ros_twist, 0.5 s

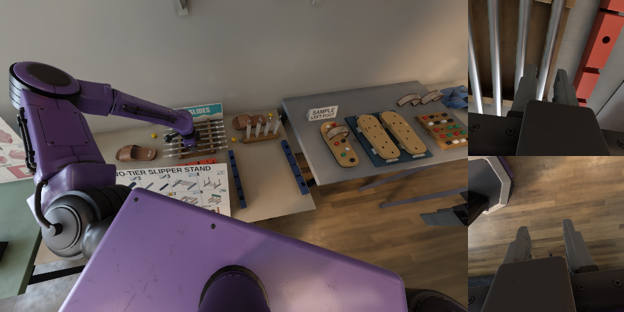R 300 -459 332, 0 0 -100, 49 -87 0, 42. L 428 324 65, 0 0 -100, -89 -46 0, 24. Base. Head 17 63. Camera 110 18 749, 43 13 -89, 30 -96 0

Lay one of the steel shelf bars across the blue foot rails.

right_twist: {linear: {x: 0.000, y: 0.000, z: 0.000}, angular: {x: 0.00, y: 0.00, z: 0.00}}
right_gripper: {position: 0.042}
left_twist: {linear: {x: 0.001, y: 0.001, z: -0.066}, angular: {x: 0.00, y: 0.00, z: 0.00}}
left_gripper: {position: 0.024}
cmd_vel: {linear: {x: 0.000, y: 0.000}, angular: {z: 0.000}}
head: {pan: 0.00, tilt: 0.00}
